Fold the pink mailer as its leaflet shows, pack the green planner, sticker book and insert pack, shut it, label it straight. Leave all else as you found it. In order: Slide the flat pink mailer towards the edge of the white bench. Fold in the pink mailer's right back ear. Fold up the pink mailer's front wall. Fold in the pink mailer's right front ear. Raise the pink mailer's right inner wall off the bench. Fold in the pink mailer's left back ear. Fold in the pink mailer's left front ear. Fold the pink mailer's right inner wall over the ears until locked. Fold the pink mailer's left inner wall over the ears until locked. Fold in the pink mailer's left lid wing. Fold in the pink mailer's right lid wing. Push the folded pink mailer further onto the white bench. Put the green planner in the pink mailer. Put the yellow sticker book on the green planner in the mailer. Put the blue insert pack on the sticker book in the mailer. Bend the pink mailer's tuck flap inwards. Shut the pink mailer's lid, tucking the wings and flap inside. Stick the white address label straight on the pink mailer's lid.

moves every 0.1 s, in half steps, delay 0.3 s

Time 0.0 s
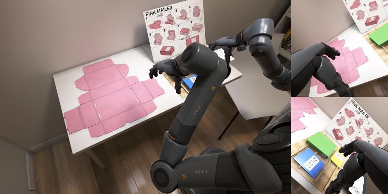C554 R588635409500600500438500579096t517487622i529606624m506607625r482607621e670648385 L521620357500600500561499421096t517513622i529394623m506393625r482393621e518636277

hold
R500494500 L500494500
R500480500e500482500 L500480500e500482500
R500464500e500464500 L500464500e500464500
R502452499e498456501 L500452500e499454503
R502450499e495456504 L502450499e498456505
R500454500e497458503 L500454500e499458503
R498460501e500460500 L500460500e500460500
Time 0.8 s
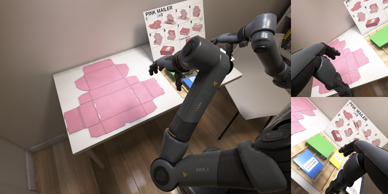C554 R588630409500600500438500579096t517487622i529606624m506607625r482607621e669644385 L521614357500600499561499421096t517513622i529394623m506393625r482393621e517632278

R500470500e507462495 L500470500e503464492
R500486500e510476493 L500486500e504478489
hold
R500500500 L500500500
hold
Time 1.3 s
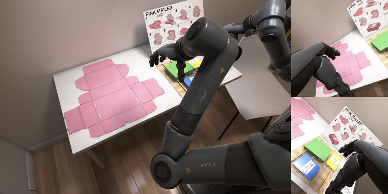C554 R588619409500600500438500579096t517487622i529606623m506607625r482607621e669633385 L521604357500600499561499421096t517513622i529394623m506393625r482393621e517620278

hold
hold
B499500505
B496500515
B494500528
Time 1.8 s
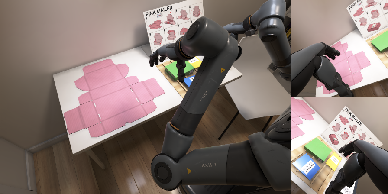C554 R588619409500600500438500579096t517487622i529606623m506607625r482607621e670632385 L521604357500600499561499421096t517513622i529394623m506393625r482393621e518620277

R498498496 L499498494 B491500539
R498498494 B489499549
B486499558
B485499564
B483499570
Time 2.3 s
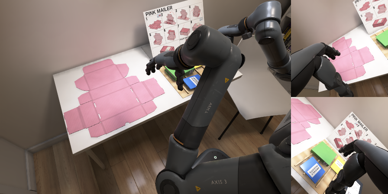C554 R580619403500600500432500573096t517487622i529606623m506607625r482607621e665632385 L518604345500600499568499427096t517513622i529394623m506393625r482393621e521620267

L501500497 B482499575
B481499578
R499498498 B482498580
B482498579
R500500500 B482498575
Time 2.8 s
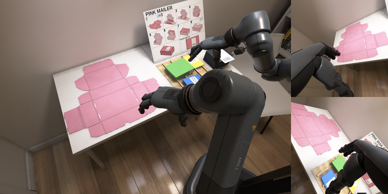C554 R560619380500600500415500553096t517487622i529606623m506607625r482607621e647632385 L514604308501600500584499446096t517513622i529394623m506393625r482393621e536620235

B483499570
B484499564
B486499559
R501500502 L499500503 B488499550
B491499540
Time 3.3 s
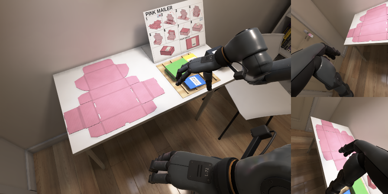C554 R545619349500600501404500527096t517487622i529606623m506607625r482607621e626632379 L522604267501600500596499472096t517513622i529394623m506393625r482393621e564620204

B493499529
R500500504 B496499519
L499500503
L500500504 B505500505
R499502503 L497500503 B514500509
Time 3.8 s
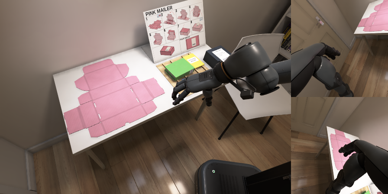C554 R541619331500600501401500511096t517487622i529606623m506607625r482607621e615632373 L531604246501600500599500488096t517513622i529394623m506393625r482393621e585620189

B524500518
B533500527
R494502496 L494502496 B542501535
B551502540
B556502543
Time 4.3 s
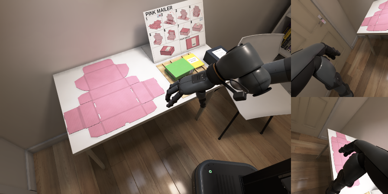C554 R533619329499600500400499508096t517487622i529606623m506607625r482607621e608632372 L525603244500600500600500491096t517513622i529394623m506393625r482393621e582620188

B561503546
B565503548
B568504549
R497500497 B568504549
B567504548
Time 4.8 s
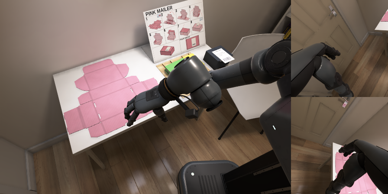C554 R497619311500600500400500493096t517487622i529606623m506607625r482607621e567632366 L502603226500600500600500507096t517513622i529394623m506393625r482393621e568620180

B565503544
B561503541
B556503538
B550502534
B542502527
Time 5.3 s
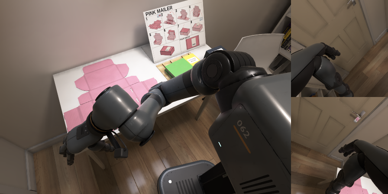C554 R457619283500600500403500475096t517487622i529606623m506607625r482607621e516632350 L477604201501600500597499524096t517513622i529394623m506393625r482393621e551620167

R505498502 L505498502 B534502522
B524501516
R506498504 L504498505 B513501507
B504501501
B500501496
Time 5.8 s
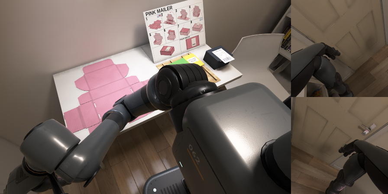C554 R434619261500600500407500464096t517487622i529606623m506607625r482607621e482632334 L464604182501600500593499536096t517513622i529394623m506393625r482393621e541620157

B500501489
B500501481
B500501473
R497500503 B500501466
B500501460
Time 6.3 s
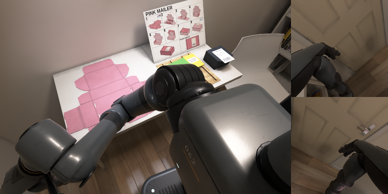C554 R433619263499600500406500465096t517487622i529606623m506607625r482607621e480632333 L462603184500600500594500534096t517513622i529394623m506393625r482393621e537620156

L501498502 B500501453
B501501447
L498500501 B501501442
B500501436
R501500502 B500501431
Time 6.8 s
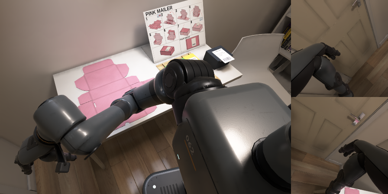C554 R433619282500600500402500480096t517487622i529606623m506607625r482607621e489632343 L450603198501600500598499520096t517513622i529394623m506393625r482393621e522620159

L502498504 B501501428
B501501425
B501501420
B501501417
B501501417
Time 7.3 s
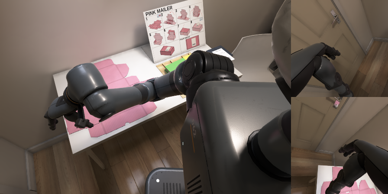C554 R441619312500600500400500505096t517487622i529606623m506607625r482607621e510632357 L436603227501600500600499495096t517513622i529394623m506393625r482393621e497619171

B500501416
B501501416
B501501416
R500500500 B501501417
B501501418
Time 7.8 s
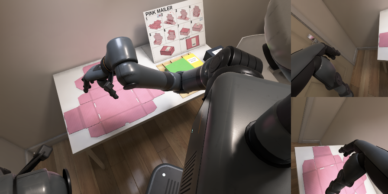C554 R460619346500600500406500535096t517487622i529606623m506607625r482607621e539632366 L429604266501600500593499464096t517513622i529394623m506393625r482393621e470619193

B502501421
B501501423
B501501427
B501501433
B502502438
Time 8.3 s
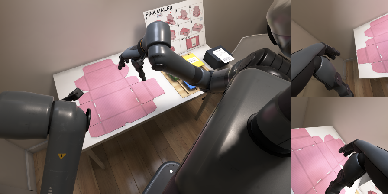C554 R488619371500600500421500562096t517487622i529606623m506607625r482607621e570632367 L435604305500600500578499438096t517513622i529394623m506393625r482393621e451619223

L499500498 B501502441
B501502447
R499500498 B501502454
B502502462
B501502468
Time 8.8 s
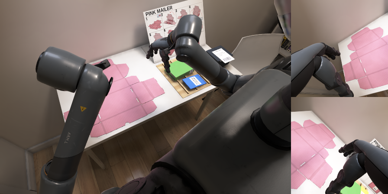C554 R515619384500600500439500579096t517487622i529606623m506607625r482607621e595632360 L447604333500600499561499421096t517513622i529394623m506393625r482393621e444619250

L497500499 B501502474
L499500498 B501502481
B501502489
R497500499 L498500496
hold
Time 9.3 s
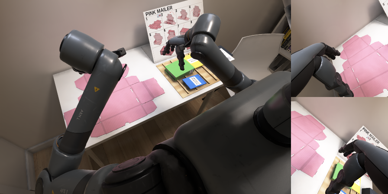C554 R530619388500600500449500586096t517487622i529606623m506607625r482607621e607632354 L456604346500600499550499414096t517513622i529394623m506393625r482393621e442619267

hold
hold
L501500502
hold
hold
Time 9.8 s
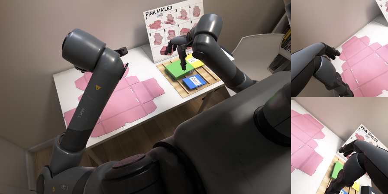C554 R531619389500600500451500587096t517487622i529606623m506607625r482607621e609632353 L457604347500600500549499413096t517513622i529394623m506393625r482393621e442620269

B500500500
L497502499
L493510499496506500500
L483522496489514500500
L473538494485522500500
L463552490481532497500e495500459
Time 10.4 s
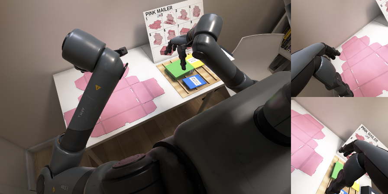C554 R531619389500600500451500587096t517487622i529606623m506607625r482607621e609632353 L457604347500600499548499413096t517513622i529394623m506393625r482393621e442620268

L453562483479538496500e492496447
L444568476481544495500e495494439
L439572470485548491500e498494435
L436572463491550489500e498490431
L435566456499548487500e500486430
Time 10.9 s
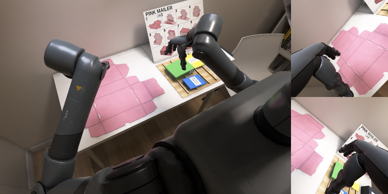C554 R531619389500600500451500587096t517487622i529606623m506607625r482607621e609632353 L447617343499598482522483404096t517513622i529394623m506393625r482393621e441620260

L433560455506544489500e501482432
L434552454511540491500e501478436
L437542455517534493500e503476442
L444530461520528496500e504476448
L449522468520522500500e503478457
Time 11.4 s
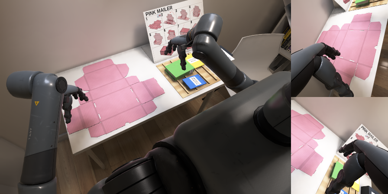C554 R531619389500600500451500587096t517487622i529606623m506607625r482607621e609632353 L430635332501598480477481405096t517513622i529394623m506393625r482393621e441616241

L455516472518516501500e503480466
L467508479514510503500e502484475
L479504487510506502500e500490485
L491502495
hold
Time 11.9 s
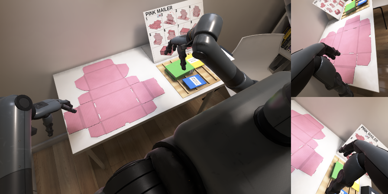C554 R531619389500600500450500587096t517487622i529606623m506607625r482607621e609632353 L416642324501600497457498410096t517513622i529394623m506393625r482393621e442610229

hold
hold
hold
R496504500502494499500
R489514500503478497500e523488507
R482526499503460492500e541474515
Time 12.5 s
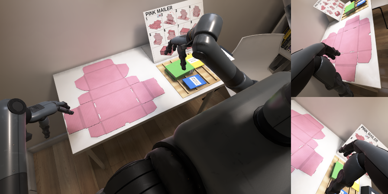C554 R531619389500600500451500587096t517487622i529606623m506607625r482607621e608632353 L414642323500600500455500411096t517513622i529394623m506393625r482393621e442609226

R477538497503446492500e556464519
R477550493503436492500e568454521
R485558487500432496500e573444518
R493558483496434500500e574436516
R504554483493442503500e568434512
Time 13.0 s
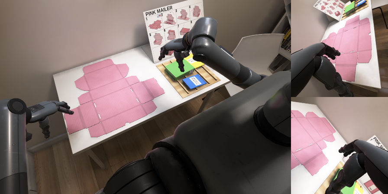C554 R527626388505600504425502566096t517487622i529606623m506607625r482607621e616627356 L414642323500600500455500411096t517513622i529394623m506393625r482393621e442609227

R509546485494454507500e560436509
R510534489493466509500e550444504
R510520493494478507500e533458501
R508510499498490505500e519474498
R504504500499496503500
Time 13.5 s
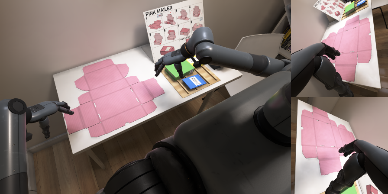C554 R527640384503600502402503520096t517487622i529606623m506607625r482607621e634611360 L414643323500600500455500411096t517513622i529394623m506393625r482393621e442609226

hold
hold
R482510514500500504500t500503501i500497501m500497500r500497500 L498508520504500498500t500497501i500503501m500503500r500503500
R462522528500500511500t500508502i499492501m500491500r501491500 L496518545509500496500t500492502i499508501m500509500r501509500
R440532543503500516500t500511502i499489501m500488500r501488500 L492528571515500494500t500489501i499511501m500512500r501512500
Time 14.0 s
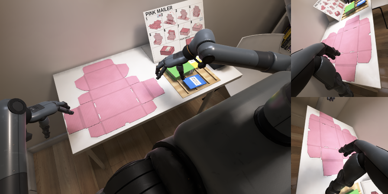C554 R529642384500600500401500512096t517487622i529606623m506607625r482607621e639605360 L414642323500600500455500411096t517513622i529394623m506393625r482393621e442609227

R428540555502500521500t500511501i499488500m500488500r501489500 L490536587520500491500t500489501i499512500m500512500r501512500
R423544558503500523500t500511500i499489500m500488500r501488500 L491538594521500489500t500489500i499511500m500512500r501512500
R424544557503500523500t500509499i499489500m500488500r501488500 L491538594521500489500t500489500i499511500m500512500r501512500
R423544558504500524500t500509500i500495500m500495500r500495500 L491538595522500490500t500497500i500502500m500501500r501506500
R423544558504500524500t500504500i500496500m500495500r500496500 L491540594523498492500t500486500i499507500m500503500r500504500
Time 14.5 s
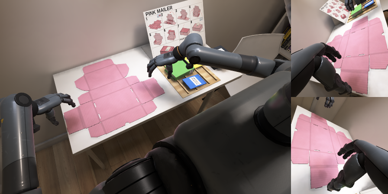C554 R515650394487599501402487512076t517500624i528592625m506593625r483593621e630612362 L412649339506599512455513412077t517500624i528408625m506407625r483407621e441614237

R422546556504500524500i500499500m500499500 L491540595522498490500t500497500i500503500m500503500
R424544555503500523500t500508500i500495500m500497500 L490538592520498491500t500497500i500503500
R438536547502500519500t500499500i500499500m500499500 L492532576517498493500t500493499i500505499m500504499
R453526533502500514500t500506500i500496500m500497500 L495524554513500494500t500501500i500499500m500501500
R477514517502500510500t500498500i500501500m500499500 L498510529508500499500
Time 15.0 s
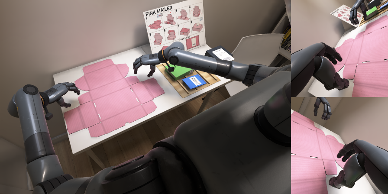C554 R493662410466594503406466510058t517509624i527584625m506584625r484584621e612620365 L410660366516594531458535416055t517488624i527418625m506415625r484416621e442620260

Rm500501500 L500500509i500497500
Rm500501500
R499498498
R498502501 L500502500
R494510502 L500514500500498500500
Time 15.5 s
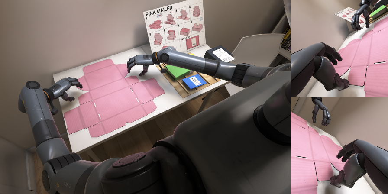C554 R484666416458591504410457510055t517511624i527582625m506583625r484584621e601621366 L409664376519591538460542419055t517489624i527417625m506417625r484417621e444620273

R494520501 L502526499
R494528501 L504532498
R494528501499500498500 L503532501500498500500
R496522500 L503526501
R500516500 L500516500
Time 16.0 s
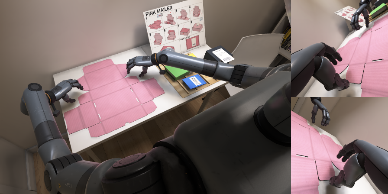C554 R483669416458590505410457510055t517511624i527582625m506583625r484584621e599622366 L409668376518591538460542418056t517489624i527417624m506417625r484417621e445621273

hold
Rt499498500
hold
Rt499496500
hold
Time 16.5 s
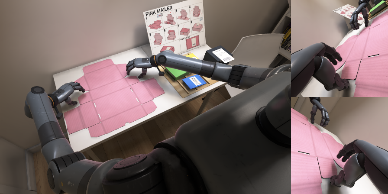C554 R483672416458591505410458510053t517513624i527582625m506583625r484583621e597622366 L410672376518591538461542418056t517489624i527417624m506417625r484417621e446621275

hold
Rt499495500 L499504503t500501499
L497504503
Rt499494500
Lt499501500
hold
Rt499494500
R502512499 L499506503
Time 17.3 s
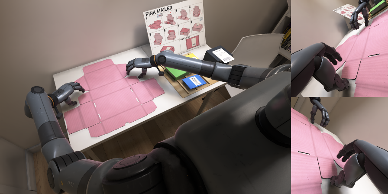C554 R482672416459591504410458510054t517512623i527582625m506583625r484583621e597622366 L410672376518591538461542418056t517489623i527417624m506417625r484417621e446621275

R502506499 L499512503499502498500
R501504502t499493500 L499514503
Rt500493500
R501506502 Lt499503501
L502512504
hold
R500506500 L505512507t498504500
